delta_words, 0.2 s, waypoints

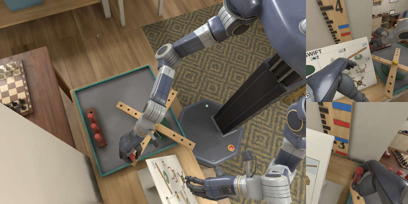R -44 871 123, 12 91 -40, -94 -2 -34, 10, tips 15 34 124, 24 58 125, 6 60 125, -10 43 56, -22 42 51. L 209 776 60, -19 88 43, 91 0 41, 96, tips 15 12 123, 21 -106 124, 4 -106 125, -13 -107 122, -28 -104 102. Base. Camera 985, 4 92 39, 100 -4 0

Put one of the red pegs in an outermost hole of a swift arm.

R right 1 away 1 close 10t501515495i498493497m500492496r500500500l500500500 L right 0 B500500500
